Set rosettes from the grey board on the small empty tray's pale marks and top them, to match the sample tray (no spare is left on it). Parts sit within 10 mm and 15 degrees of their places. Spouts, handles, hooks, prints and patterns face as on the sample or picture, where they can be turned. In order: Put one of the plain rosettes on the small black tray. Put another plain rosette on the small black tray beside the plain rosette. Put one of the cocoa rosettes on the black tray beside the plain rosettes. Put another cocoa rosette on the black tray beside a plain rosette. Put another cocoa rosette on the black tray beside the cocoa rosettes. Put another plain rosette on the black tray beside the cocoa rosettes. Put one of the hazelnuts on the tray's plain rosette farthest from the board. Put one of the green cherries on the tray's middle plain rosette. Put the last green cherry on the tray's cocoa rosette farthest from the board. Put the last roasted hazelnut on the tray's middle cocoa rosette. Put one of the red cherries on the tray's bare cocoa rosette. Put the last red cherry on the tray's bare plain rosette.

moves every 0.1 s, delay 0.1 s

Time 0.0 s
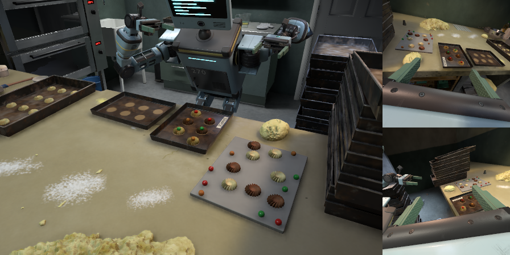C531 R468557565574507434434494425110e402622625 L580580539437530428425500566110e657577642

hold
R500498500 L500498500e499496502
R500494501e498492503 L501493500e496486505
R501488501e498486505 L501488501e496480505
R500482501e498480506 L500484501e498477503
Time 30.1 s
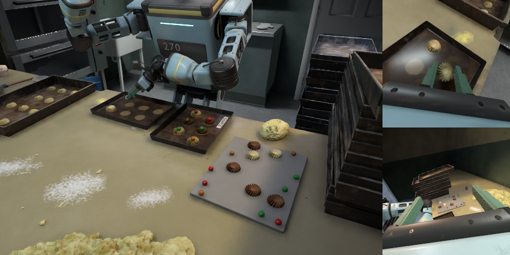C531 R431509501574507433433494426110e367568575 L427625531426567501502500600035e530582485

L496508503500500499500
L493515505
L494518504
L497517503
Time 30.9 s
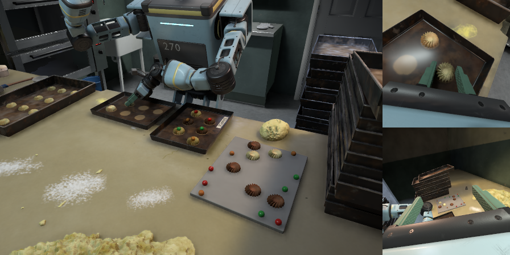C531 R431509501574507433433494426110e367568575 L424634533426567501502500600052e528588488

hold
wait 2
L500494500
L501488499
L504480494500498500500
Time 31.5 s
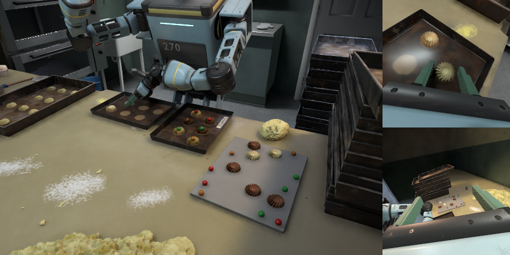C531 R431509501574507433433494426110e367568575 L424632533426567501502500600052e527586487

L509475488500496500500
L519474477500494500500
L528477466500492500500
L533484459500490500500
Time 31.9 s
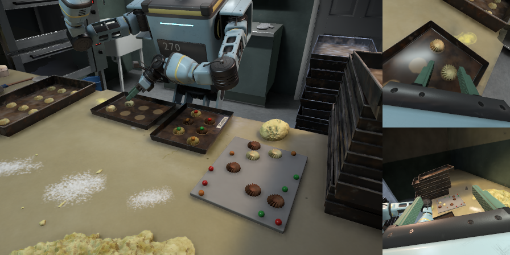C531 R431509501574507433433494426110e367568575 L431622525426567496495500600052e537579482

L534491457500489500500
L535496456500488500500
L535498455500488500500
L535500455500489500500
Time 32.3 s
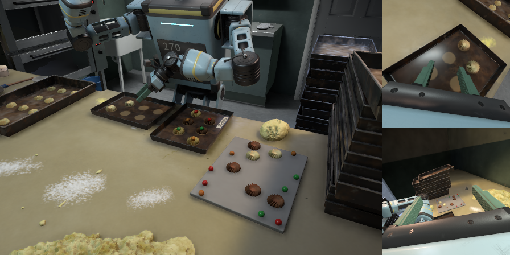C531 R431509501574507433433494426110e367568575 L446618506428567483478500597052e556575480

L536500455500489500500
L536500456500489500500
L536500456500488500500
L536500456500488500500
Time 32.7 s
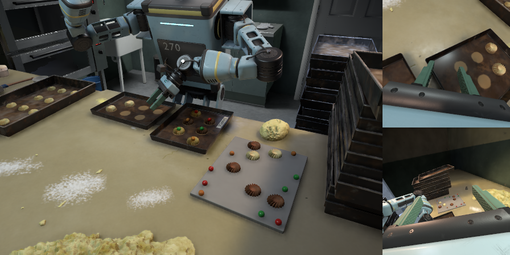C531 R431509501574507433433494426110e367568575 L461618486432567471462500592052e575572483

L536500456500488500500
L536500456500489500500
L536500455500489500500
L536500456499488500500
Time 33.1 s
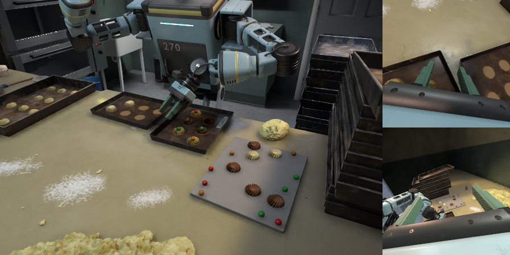C531 R431509501574507433433494426110e367568575 L477618467438567460446500584052e589568488

L536500455499488500500
L536501456500488500500
L537500456500488500500
L537500456500489500500
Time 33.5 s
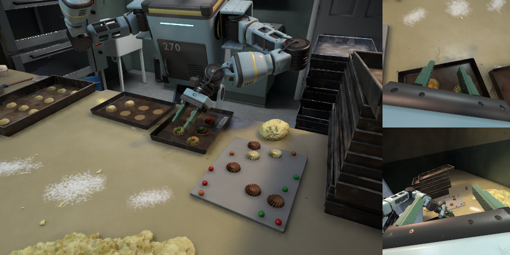C531 R431509501574507433433494426110e367568575 L493618447446567449432500573052e597566492

L536500456500489500500
L536500456500488500500
L536499456500488500500
L536499456499489500500
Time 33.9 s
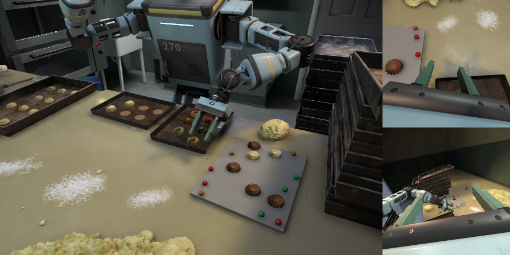C531 R431509501574507433433494426110e367568575 L508618427455567441420500560052e600564495

L536500456499489500500
L536500457500488500500
L536500457500488500500
L536503457500489500500
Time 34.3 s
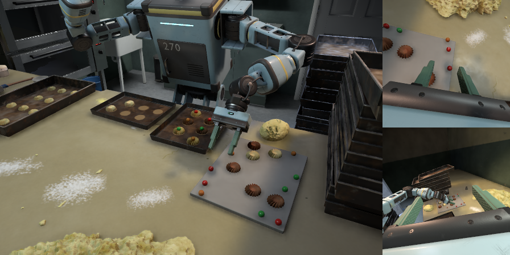C531 R431509501574507433433494426110e367568575 L524618408466567434411500545052e599564494

L534506459500489500500e488500492
L529509465499490499500e487501492
L523510472499493499500
L515510482500495500500
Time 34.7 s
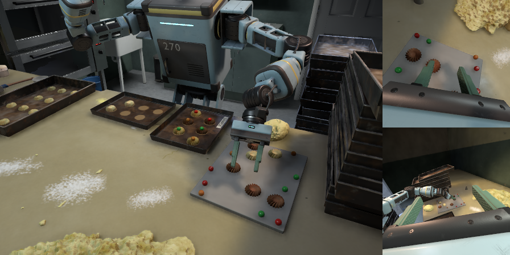C531 R431509501574507433433494426110e367568575 L538621391477567429405500531052e593565490

L510506489500496500500
L504503495
hold
hold
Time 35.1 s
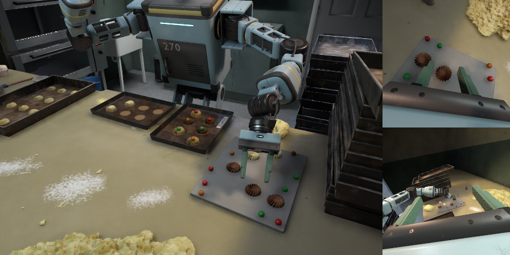C531 R431509501574507433433494426110e367568575 L542624386480567428404500527052e591566489

L499507499
L499514497
L499518497
L499516498500501500497
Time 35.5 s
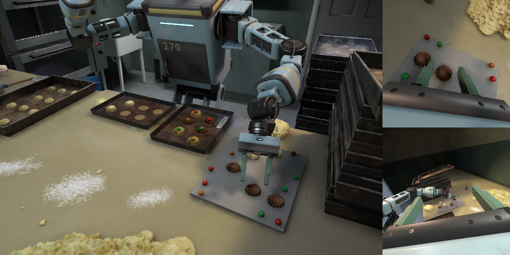C531 R431509501574507433433494426110e367568575 L541628385480567428404500527052e589568488

L500512500500501500496
L500507500500500500500
L500504500500500500497
hold
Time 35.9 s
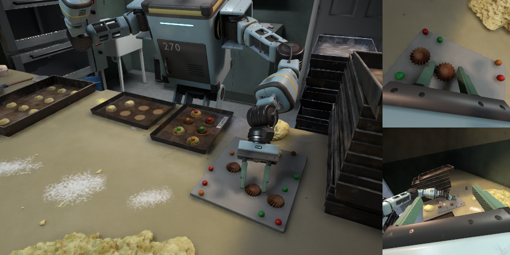C531 R431508501574507433433494426110e367568575 L541632385479567428404500528045e588570488

L500500500500500500497
hold
L500500500500500500497
hold
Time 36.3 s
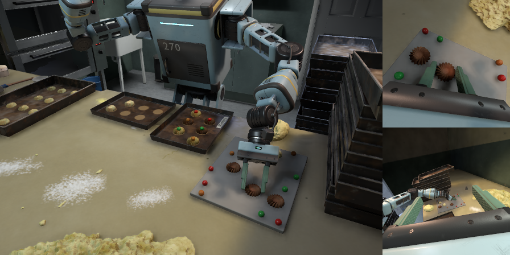C531 R431509501574507433433494426110e367568575 L541633385479567428404500528041e588570488

hold
L500500500500500500497
hold
L500499500
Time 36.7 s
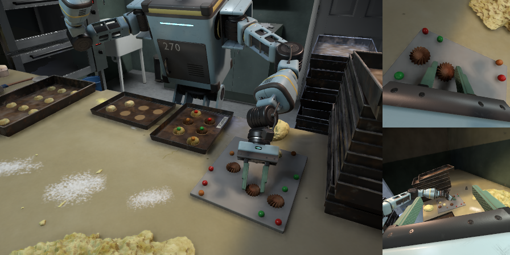C531 R431509501574507433433494426110e367568575 L541633385479567428404500528038e588570488

L500495500500500500497
L499489501
L495481506500501500500
L488476513500503500500
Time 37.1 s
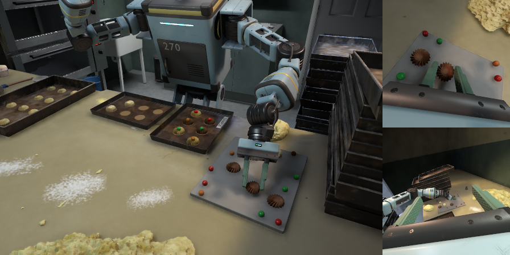C531 R431509501574507433433494426110e367568575 L540628386479567429404500529036e590568489

L477477524500506500500
L467482534500509500497
L462488539500510500496
L460494541501511500508
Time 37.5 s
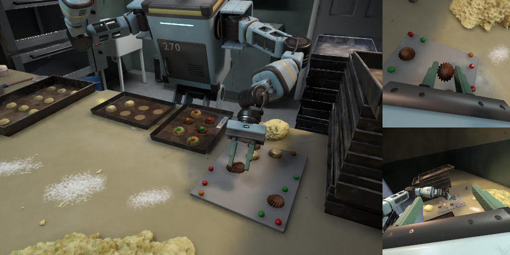C531 R431509501574507433433494426110e367568575 L527619400471566431408500540034e596565492

L459498542501511500508
L460499541500511500500e501498500
L460500541500511500500
L459501542500512500500
